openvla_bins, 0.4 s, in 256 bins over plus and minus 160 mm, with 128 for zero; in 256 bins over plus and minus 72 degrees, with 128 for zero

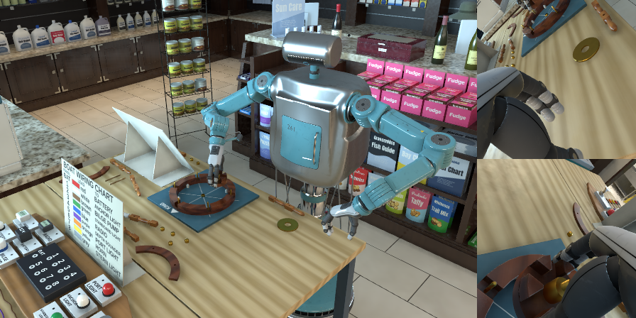R -85 79 1731, 2 88 47, -26 46 -85, 80, tips 14 -2 125, 21 96 127, 4 89 125. L 334 243 1393, 2 89 46, 87 21 -44, 49, tips 16 -15 124, 22 -78 125, 4 -79 125. Base. Camera 991, -3 -88 -47

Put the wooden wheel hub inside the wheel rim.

84 148 162 128 129 128 170 128 128 128 128 128 128 128 128 128 128 128 128 128 128 128 129 128 128 128 128 128 128 128 128 128 128 128 128
